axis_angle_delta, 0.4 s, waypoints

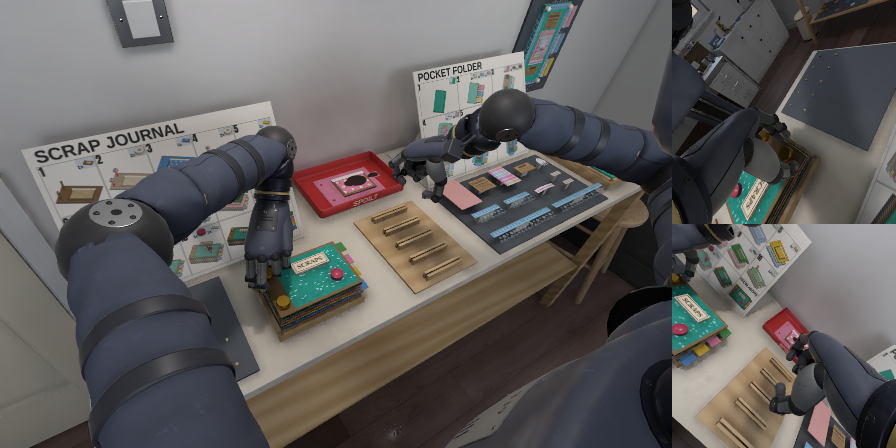R 488 -215 173, 0 0 -100, 96 26 0, 24, tips 17 20 106, 17 74 108, 7 44 74, -10 40 66, -22 39 60. L 511 91 79, 0 1 -100, 85 -52 0, 38, tips 15 -20 124, 24 -73 126, 6 -73 125, -10 -41 66, -21 -39 59. Base. Camera 106 206 598, 61 -39 -69, -50 -86 6

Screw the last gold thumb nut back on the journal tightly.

right position: 0.0 0.0 0.0; gripper: 2.4; index: 0.0 0.0 0.0; middle: 0.0 0.0 0.0; ring: 0.0 0.0 0.0; little: 0.1 0.0 0.0
left position: -0.2 -0.6 0.3; rotation: -0.97 0.04 0.25 0.6; thumb: 0.0 0.1 0.0; index: 0.0 0.0 0.0; middle: 0.0 0.0 0.0; ring: 0.0 0.0 0.0; little: 0.0 0.0 0.0
base: 0.0 0.0 0.0
